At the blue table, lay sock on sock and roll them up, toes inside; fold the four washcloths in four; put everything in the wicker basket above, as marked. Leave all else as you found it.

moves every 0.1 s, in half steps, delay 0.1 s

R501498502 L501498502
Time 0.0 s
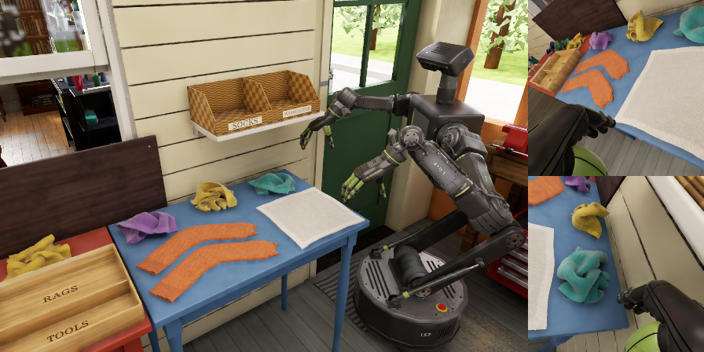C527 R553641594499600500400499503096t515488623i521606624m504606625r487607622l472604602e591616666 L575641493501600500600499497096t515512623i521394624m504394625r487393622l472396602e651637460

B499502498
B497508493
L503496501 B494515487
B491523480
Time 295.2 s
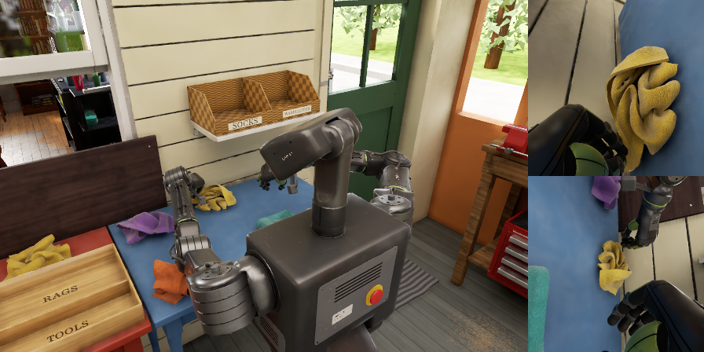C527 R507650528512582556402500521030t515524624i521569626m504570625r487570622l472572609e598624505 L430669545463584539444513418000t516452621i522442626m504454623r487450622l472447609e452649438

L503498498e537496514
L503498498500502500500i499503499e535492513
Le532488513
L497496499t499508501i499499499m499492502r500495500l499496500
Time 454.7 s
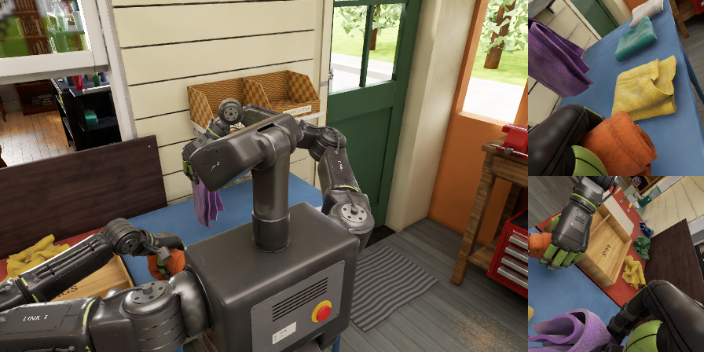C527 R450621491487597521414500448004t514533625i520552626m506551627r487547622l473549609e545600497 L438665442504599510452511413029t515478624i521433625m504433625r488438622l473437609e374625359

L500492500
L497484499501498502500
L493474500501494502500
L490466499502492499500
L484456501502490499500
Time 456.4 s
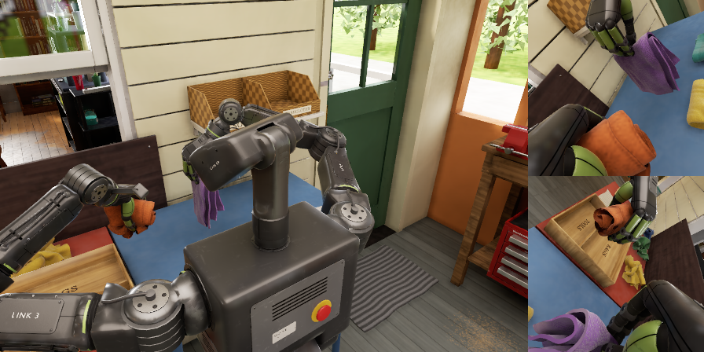C527 R450622491487597521414500448004t514533625i520552626m506551627r487547622l473549609e545600497 L417628446501599514488514402029t515478624i521433625m504433625r488438622l473437609e374610356

L462448510500480500500
L463450512500480500500
L464456511500480500500
L470464509500484500500
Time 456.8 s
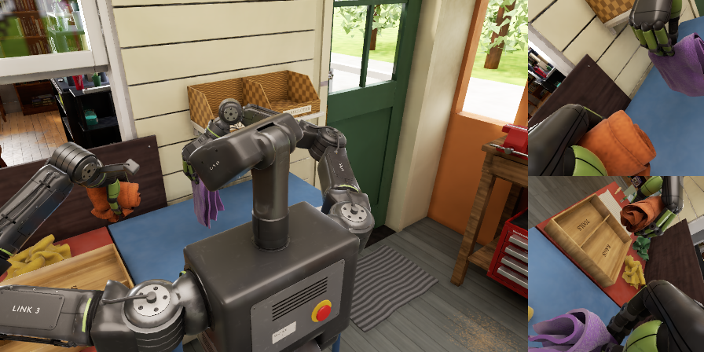C527 R450621491487597521414500448004t514533625i520552626m506551627r487547622l473549609e545600497 L407616449499599514506514401029t515478624i521433625m504433625r488438622l473437609e375605360

L478470507501488502500
L484478505501490502500
L490486504
L497492499500498500500
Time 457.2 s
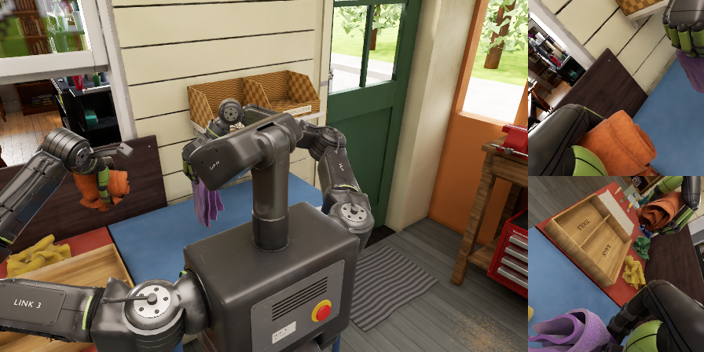C527 R450621491487597521414500448004t514533625i520552626m506551627r487547622l473549609e545600497 L402610451497599514515514402029t515478624i521433625m504433625r488438622l473437609e375603362

L502496499
L502498499
hold
hold
R502492499 L502492499e501492497
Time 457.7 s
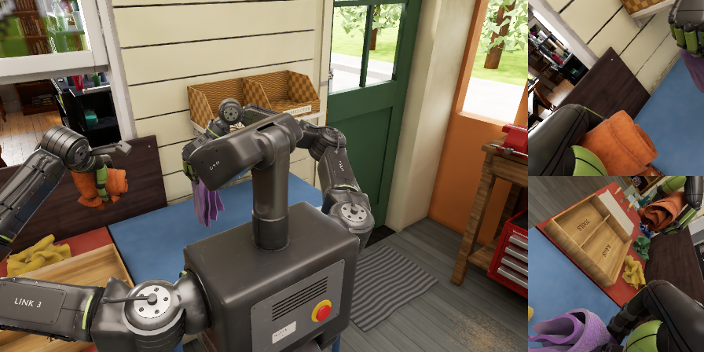C527 R450621491487597521414500448004t514533625i520552626m506551627r487547622l473549609e545600497 L402610451497599514515514402029t515478624i521433625m504433625r488438622l473437609e375603362

R502480499e502482499 L503480498e501478497
R503468498e502468499 L503466498e501468497
R504458500e502462499 L503458498e501462502
R503450501e497460499 L503450501e500458504
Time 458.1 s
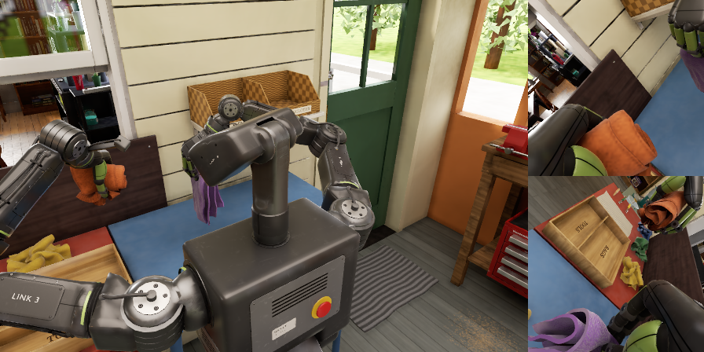C527 R450618491487597521414500448004t514533625i520552626m506551627r487547622l473549609e545596497 L402606451497599514515514402029t515478624i521433625m504433625r488438622l473437609e375599362

R502450499e497458499 L503450501e500456504
R502456499e500460500 L502456499e501458502
R503462498e501464502 L503462498e500464500
R503458498e500460500 L503456498e500460500
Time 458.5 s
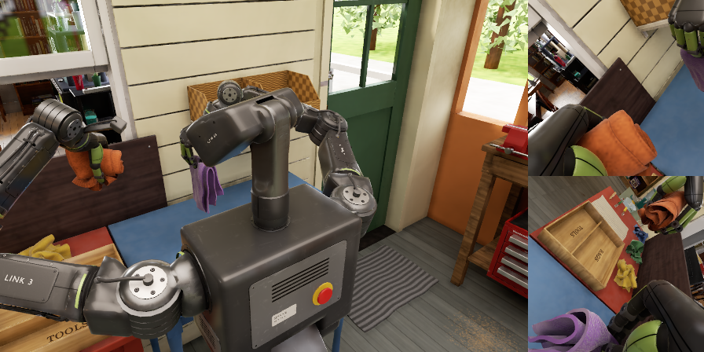C527 R450608491487597521414500448004t514533625i520552626m506551627r487547622l473549609e545587497 L402596451497599514515514402029t515478624i521433625m504433625r488438622l473437609e376590362

R502458499e500460500 L503458498e500460500
R502458499e500462500 L502458499e500462500
R502460499e500464500 L502460499e500464500
R502462499e500466500 L503462498e499466503
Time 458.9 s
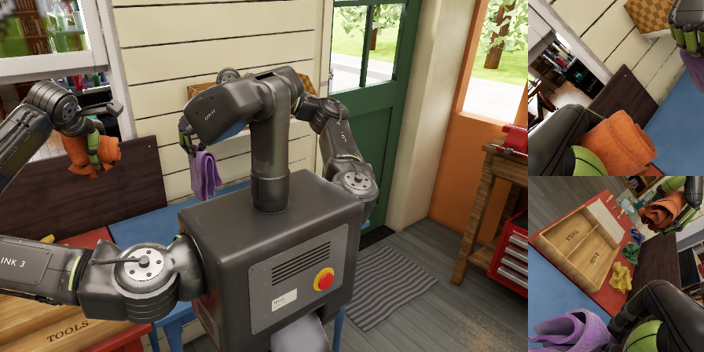C527 R450599491487597521414500448004t514533625i520552626m506551627r487547622l473549609e545578497 L402587451497599514515514402029t515478624i521433625m504433625r488438622l473437609e376581362

R503464498e501464502 L503464498e498466501
R503458498e501460502 L502458499e500460500
R502456499e500458500 L502454499e500456500
R502454499e500458500 L503454498e501456502
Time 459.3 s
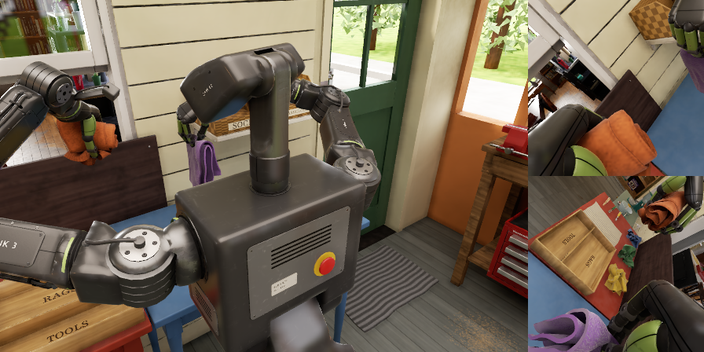C527 R450591491487597521414500448004t514533625i520552626m506551627r487547622l473549609e545570497 L402579451497599514515514402029t515478624i521433625m504433625r488438622l473437609e375573362

R503456498e500460500 L503458498e500460500
R503458498e500462500 L503458498e501460502
R503464498e501466502 L503464498e500464500
R503474498e502470503 L504474500e499468498
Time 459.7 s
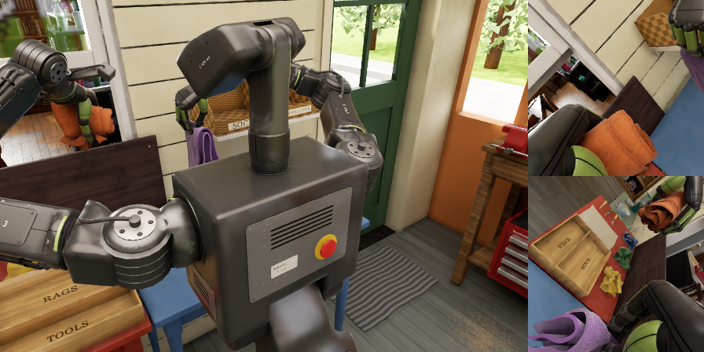C527 R450581491487597521414500448004t514533625i520552626m506551627r487547622l473549609e545561497 L402570451497599514515514402029t515478624i521433625m504433625r488438622l473437609e376563362

R502486499e501482502 L503486501
hold
hold
hold
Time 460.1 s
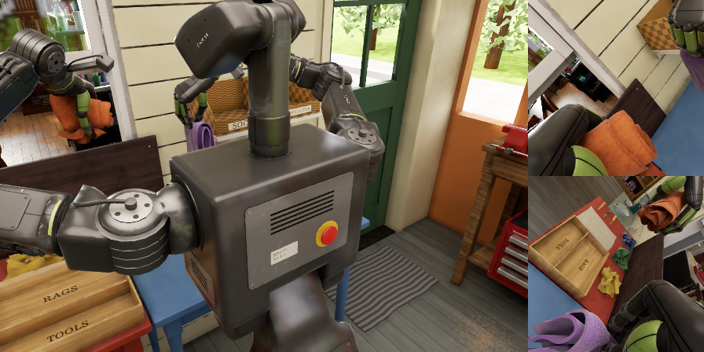C527 R450579491487597521414500448004t514533625i520552626m506551627r487547622l473549609e545556497 L402567451497599514515514402029t515478624i521433625m504433625r488438622l473437609e375559361

hold
L503496498
hold
hold
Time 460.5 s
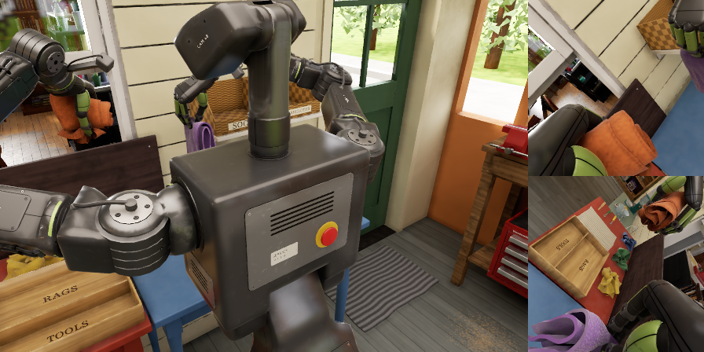C527 R450578491487597521414500448004t514533625i520552626m506551627r487547622l473549609e545556497 L402567451497599514515514402029t515478624i521433625m504433625r488438622l473437609e375559361

hold
hold
hold
hold
hold
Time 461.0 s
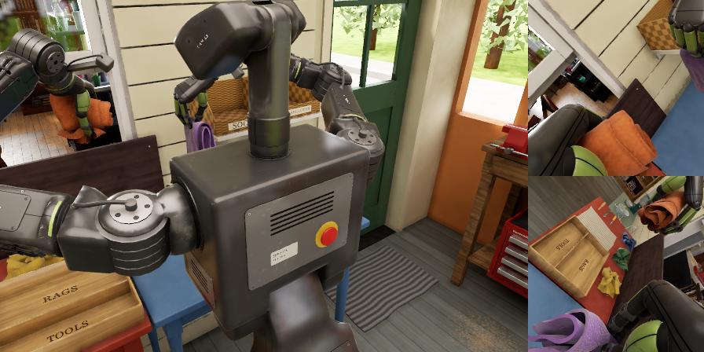C527 R450578491487597521414500448004t514533625i520552626m506551627r487547622l473549609e545556497 L402567451497599514515514402029t515478624i521433625m504433625r488438622l473437609e375559361

hold
hold
hold
B500499500
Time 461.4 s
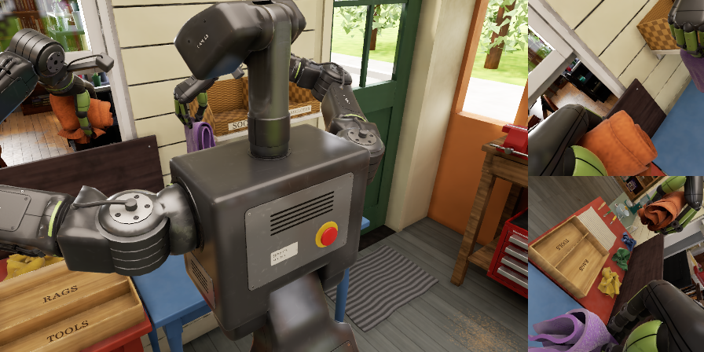C527 R450578491487597521414500448004t514533625i520552626m506551627r487547622l473549609e545556497 L402567451497599514515514402029t515478624i521433625m504433625r488438622l473437609e375559361

B500498500
B500496500
B500495500
B500493500
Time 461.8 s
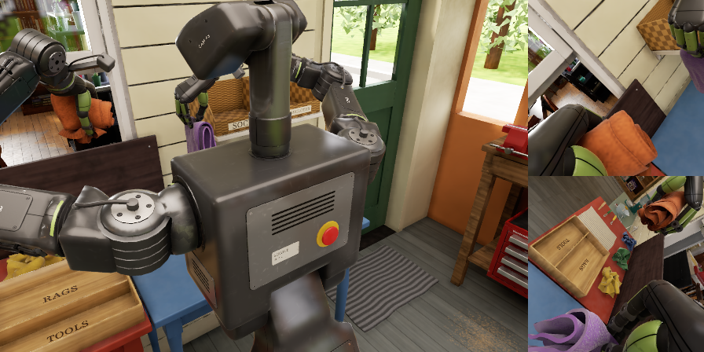C527 R451578491488597521414500448004t514533625i520552626m506551627r487547622l473549609e546556497 L402567451498599514515514402029t515478624i521433625m504433625r488438622l473437609e376559362

B500492500
B500492500
B500492500
B500491500
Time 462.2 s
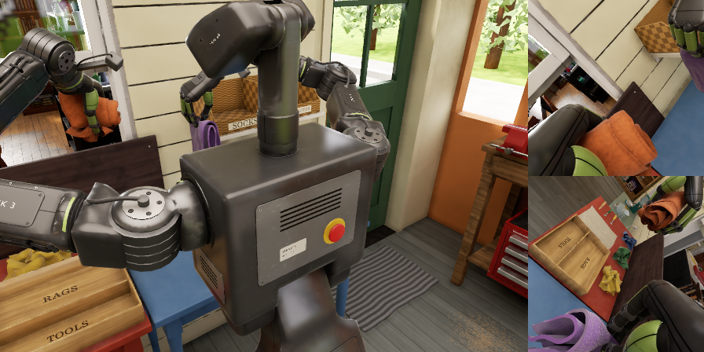C527 R454578494487597521414500448004t514533625i520552626m506551627r487547622l473549609e549556499 L406567453497599514515514402029t515478624i521433625m504433625r488438622l473437609e379559364

B500490500
B500489500
B500489500
B500490500
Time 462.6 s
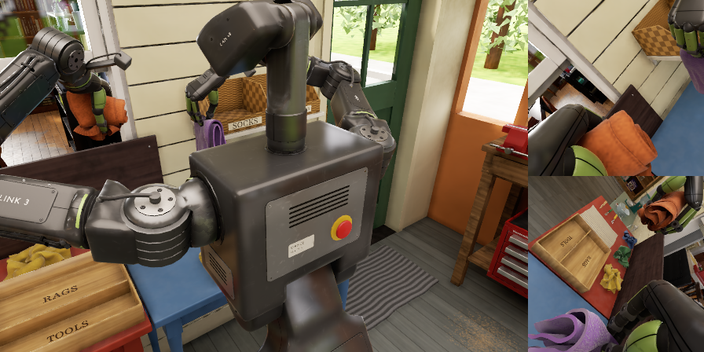C527 R457578496487597521414500448004t514533625i520552626m506551627r487547622l473549609e552556501 L409567456497599514515514402029t515478624i521433625m504433625r488438622l473437609e382559366

B500490500
B500490500
B500491500
B500492500
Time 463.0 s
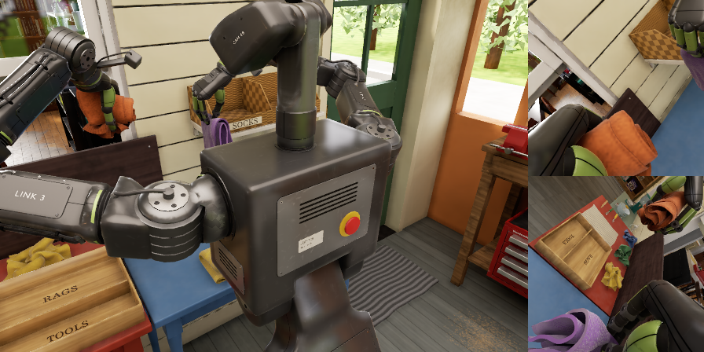C527 R462578498487597521414500448004t514533625i520552626m506551627r487547622l473549609e557556504 L413567458497599514515514402029t515478624i521433625m504433625r488438622l473437609e387559369

B500493500
B500494500
B500495500
B500496500
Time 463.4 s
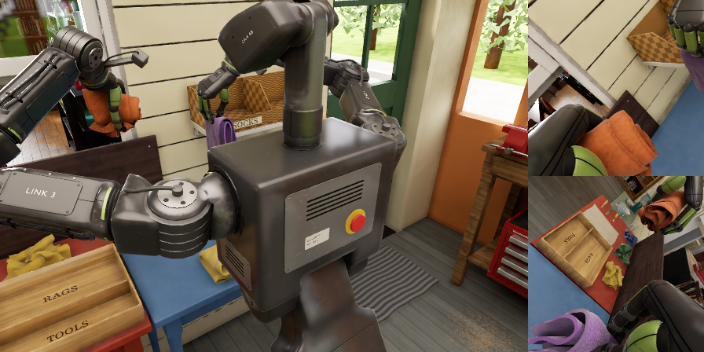C527 R464578500487597521414500448004t514533625i520552626m506551627r487547622l473549609e559556506 L416567460497599514515514402029t515478624i521433625m504433625r488438622l473437609e389559370

hold
B500499500
hold
B500498500
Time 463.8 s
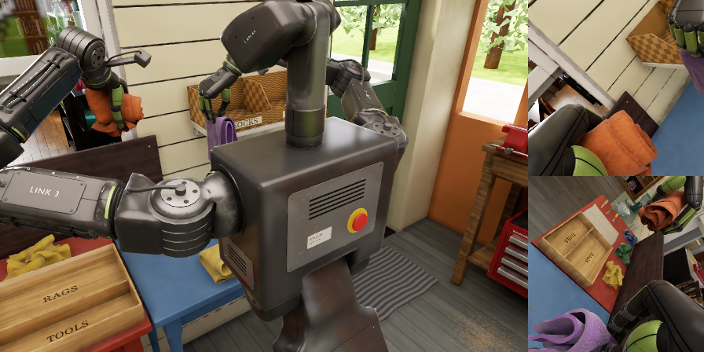C527 R465578500487597521414500448004t514533625i520552626m506551627r487547622l473549609e560556506 L416567460497599514515514402029t515478624i521433625m504433625r488438622l473437609e390559371

B500497500
B500496500
B500495500
B500493500
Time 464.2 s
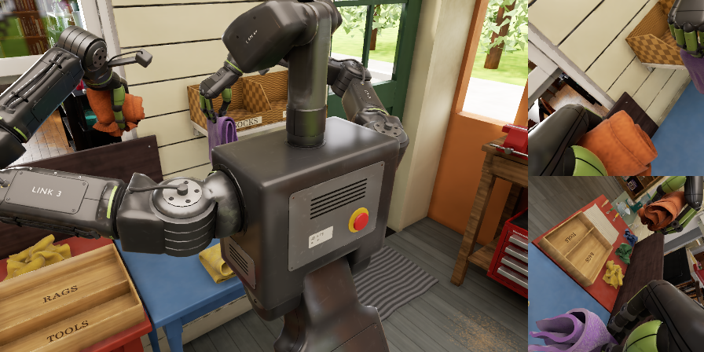C527 R466578501487597521414500448004t514533625i520552626m506551627r487547622l473549609e561556507 L417567461497599514515514402029t515478624i521433625m504433625r488438622l473437609e391559371

B500492500
B500491500
R504498500 B500491500
B500490500
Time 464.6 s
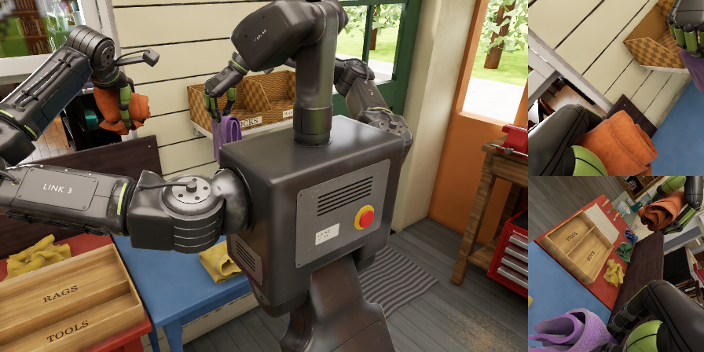C527 R469578503487597521414500448004t514533625i520552626m506551627r487547622l473549609e564556509 L420567463497599514515514402029t515478624i521433625m504433625r488438622l473437609e393559373

B500490500
B500490500
B499490500
B499490500
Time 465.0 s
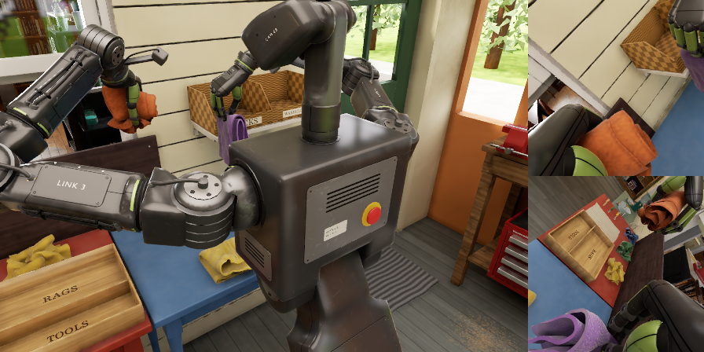C527 R473578506487597521414500448004t514533625i520552626m506551627r487547622l473549609e568556511 L425567466497599514515514402029t515478624i521433625m504433625r488438622l473437609e398559376

B500490500
B500490499
B500491500
B500493500
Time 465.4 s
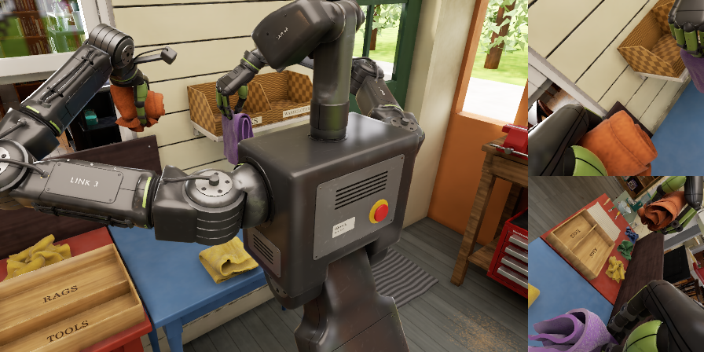C527 R477578508487597521414500448004t514533625i520552626m506551627r487547622l473549609e572556514 L428567468497599514515514402029t515478624i521433625m504433625r488438622l473437609e402559378

B500494500
B500494500
B500495500
B500497500
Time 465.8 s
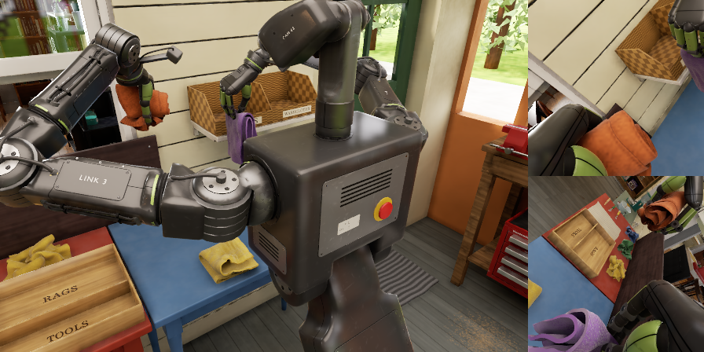C527 R479578509487597521414500448004t514533625i520552626m506551627r487547622l473549609e574556515 L430567469497599514515514402029t515478624i521433625m504433625r488438622l473437609e403559379

hold
hold
B500499500
B500497500
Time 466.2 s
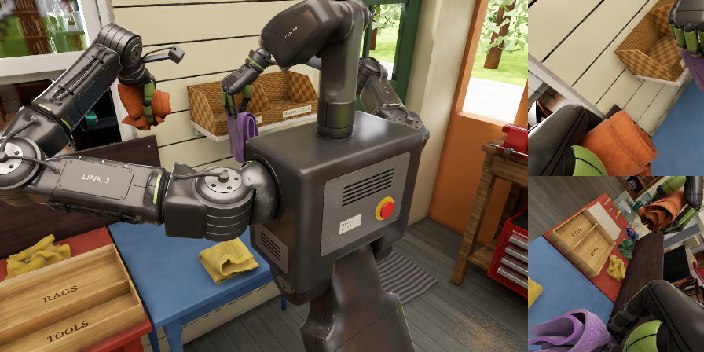C527 R479578509487597521414500448004t514533625i520552626m506551627r487547622l473549609e574556515 L431567469497599514515514402029t515478624i521433625m504433625r488438622l473437609e404559380

B500496500
B500495500
B500494500
B500492500
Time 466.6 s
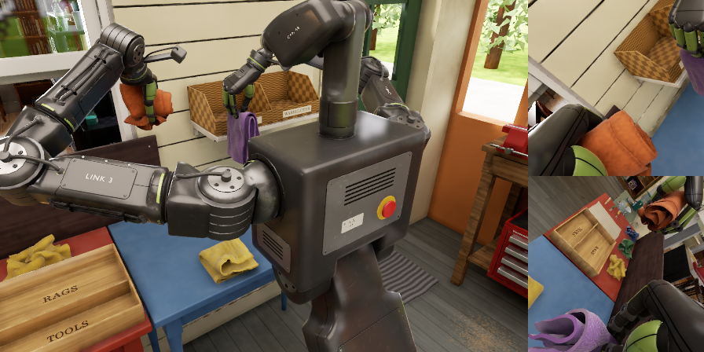C527 R481578510487597521414500448004t514533625i520552626m506551627r487547622l473549609e576556516 L432567470497599514515514402029t515478624i521433625m504433625r488438622l473437609e405559381

B500492500
B500491500
B500491500
B500490500
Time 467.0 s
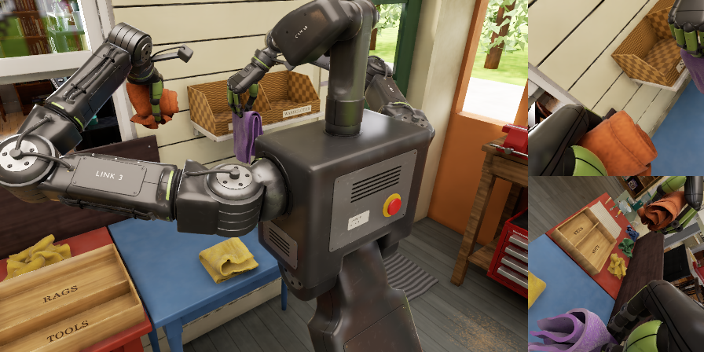C527 R484578512487597521414500448004t514533625i520552626m506551627r487547622l473549609e579556518 L435567472497599514515514402029t515478624i521433625m504433625r488438622l473437609e408559383

B500490500
B500489500
B500490500
B500490500
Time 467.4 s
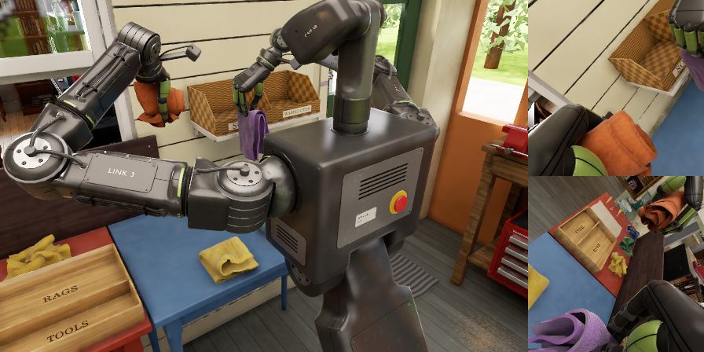C527 R488578515487597521414500448004t514533625i520552626m506551627r487547622l473549609e583556521 L440567475497599514515514402029t515478624i521433625m504433625r488438622l473437609e413559386

B500490500
B500491500
B500492500
B500493500
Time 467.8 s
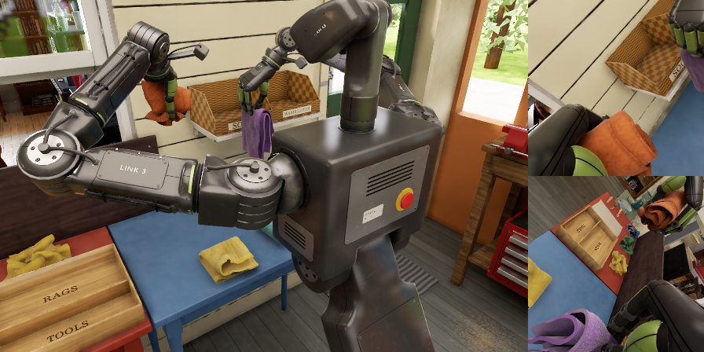C527 R491578517487597521414500448004t514533625i520552626m506551627r487547622l473549609e586556523 L443567477497599514515514402029t515478624i521433625m504433625r488438622l473437609e416559387

B500494500
B500495500
B500496500
hold
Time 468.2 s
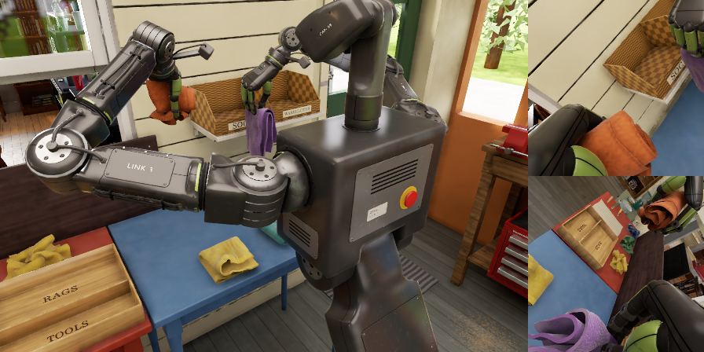C527 R493578519487597521414500448004t514533625i520552626m506551627r487547622l473549609e588556524 L445567478497599514515514402029t515478624i521433625m504433625r488438622l473437609e418559389

hold
B500499500
B500498500
B500497500
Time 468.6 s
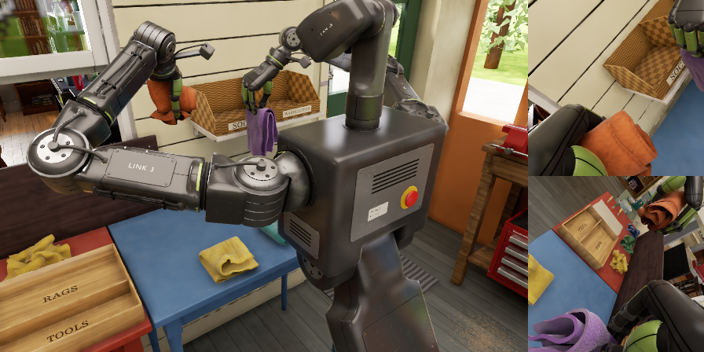C527 R493578519487597521414500448004t514533625i520552626m506551627r487547622l473549609e589556525 L445567479497599514515514402029t515478624i521433625m504433625r488438622l473437609e419559389

B500496500
B500494500
B500493500
B500492500
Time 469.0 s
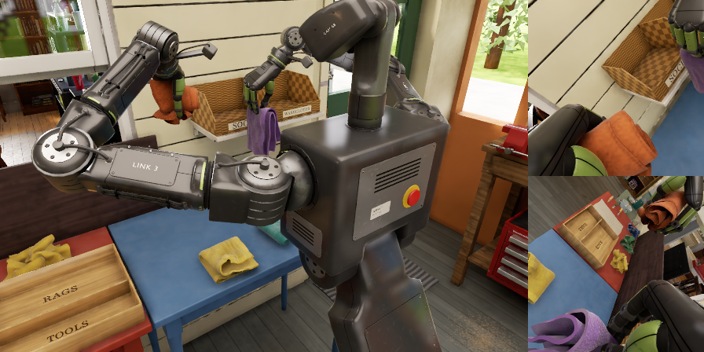C527 R495578520488597521414500448004t514533625i520552626m506551627r487547622l473549609e590556525 L447567480498599514515514402029t515478624i521433625m504433625r488438622l473437609e420559390

B500491499
B500491500
B500491500
B500490500
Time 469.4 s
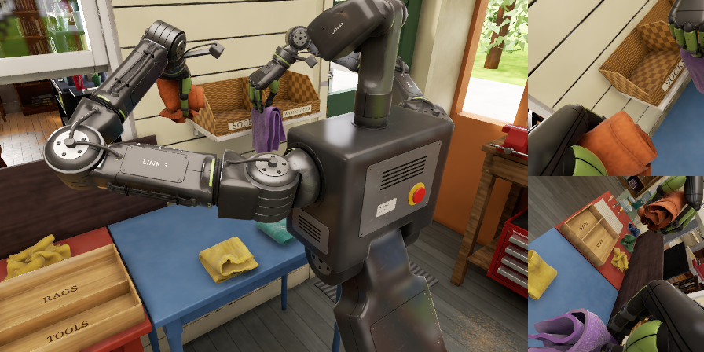C527 R499578522487597521414500448004t514533625i520552626m506551627r487547622l473549609e594556527 L450567482497599514515514402029t515478624i521433625m504433625r488438622l473437609e423559392

B500489500
B500489500
B500490500
B499491500
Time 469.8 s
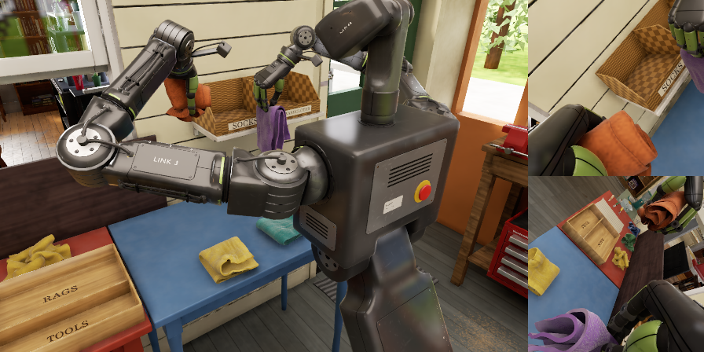C527 R503578525487597521414500448004t514533625i520552626m506551627r487547622l473549609e597556530 L454567484497599514515514402029t515478624i521433625m504433625r488438622l473437609e427559395

B499491500
B500491500
B500492500
B500494500
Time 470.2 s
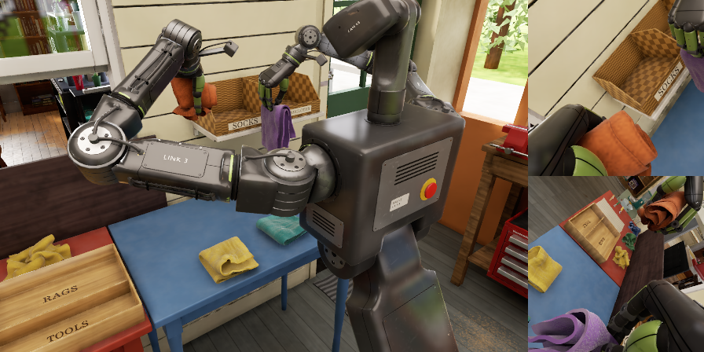C527 R506578526487597521414500448004t514533625i520552626m506551627r487547622l473549609e601556532 L458566486497599514515514402029t515478624i521433625m504433625r488438622l473437609e431559397

B500495500
B500496500
B500497500
hold
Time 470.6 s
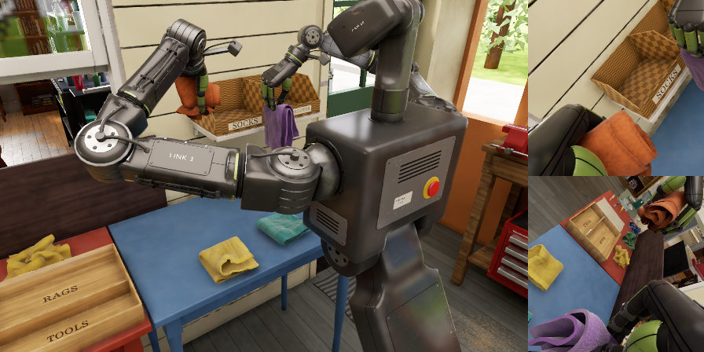C527 R508578528487597521414500448004t514533625i520552626m506551627r487547622l473549609e603556533 L459567488497599514515514402029t515478624i521433625m504433625r488438622l473437609e433559398

B500499500
B500498500
B500497500
B500496500
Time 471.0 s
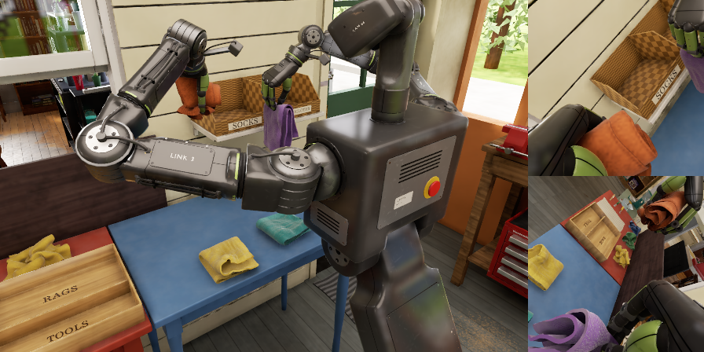C527 R508578528488597521414500448004t514533625i520552626m506551627r487547622l473549609e604556534 L460567488498599514515514402029t515478624i521433625m504433625r488438622l473437609e433559398

B500495500
B500494500
B500493500
B500492500
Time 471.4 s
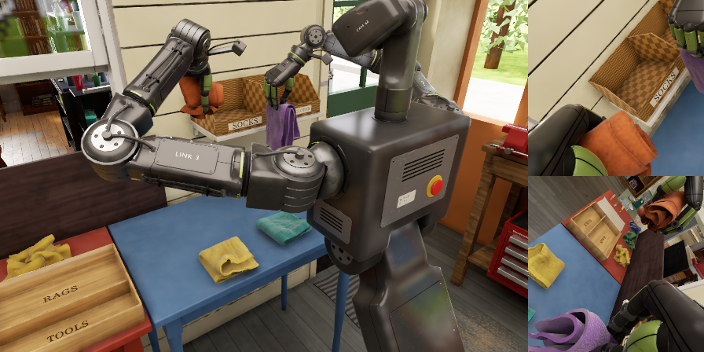C527 R511578529487597521414500448004t514533625i520552626m506551627r487547622l473549609e606556535 L462567489497599514515514402029t515478624i521433625m504433625r488438622l473437609e436559400

B500491500
B500490500
B500490500
B500490500
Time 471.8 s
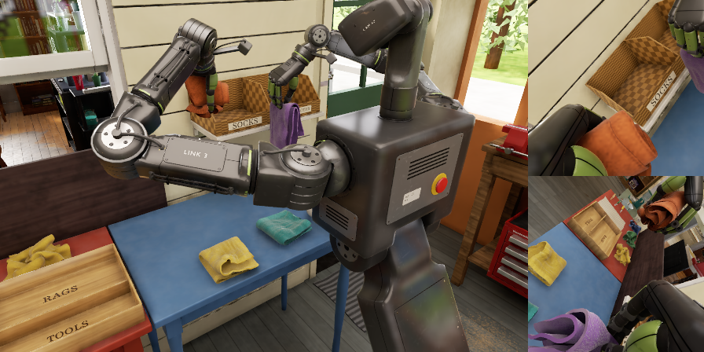C527 R514578531487597521414500448004t514533625i520552626m506551627r487547622l473549609e609556537 L465567491497599514515514402029t515478624i521433625m504433625r488438622l473437609e438559402

B500490500
B500490500
B500490500
B500490500
